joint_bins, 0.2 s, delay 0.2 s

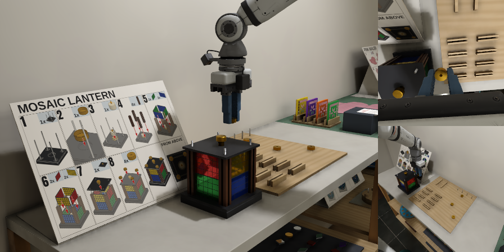R joints -18 34 89 -1 57 -153, 618 181 179, 0 -1 -100, -15 -99 1, 23. Torso joints 544. Camera 120 1107 423, 55 -80 -24, -83 -56 -2

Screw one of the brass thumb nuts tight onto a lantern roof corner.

115 138 99 128 147 112 30 128
